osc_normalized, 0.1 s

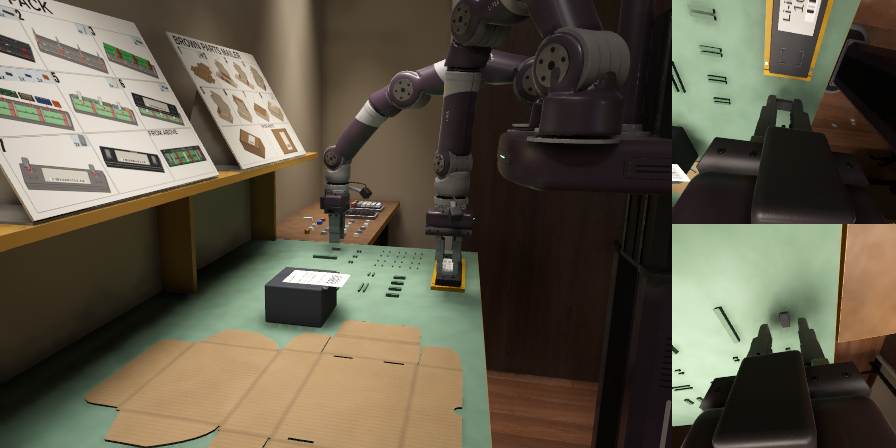R 556 -351 41, 0 0 -100, -4 -100 0, 40. L 240 -46 63, 0 1 -100, -100 5 0, 23. Base. Camera 226 1053 384, 23 -95 -21, -97 -23 1

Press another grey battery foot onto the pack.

[-0.001, -0.003, -0.036, 0.003, 0.003, -0.007, 0.22, 0.000, 0.000, 0.000, 0.000, 0.000, 0.000, 0.72, 0.000, 0.000, 0.000]
